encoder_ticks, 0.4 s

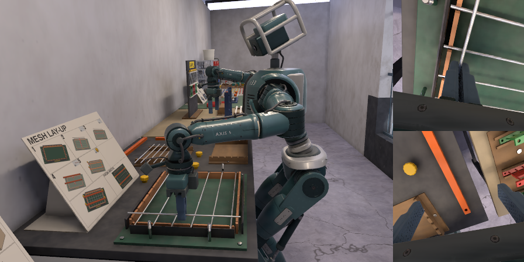R joints 111 82 -94 126 -78 102 -124, 329 -339 160, -1 -1 -100, -19 -98 1, 110. L joints 118 96 -120 76 88 -87 -19, 317 657 45, 1 -1 -100, 0 -100 1, 3. Torso joints 316. Base. Camera 146 1391 436, 16 -96 -22, -99 -15 -5
3309,2979,974,3483,1161,3205,642,110,3392,3144,683,2913,3049,1056,1827,3,316,0,0,2048

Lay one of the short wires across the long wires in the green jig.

3308,2979,974,3482,1161,3205,642,110,3370,3139,660,2903,3066,1100,1821,0,316,0,0,2048
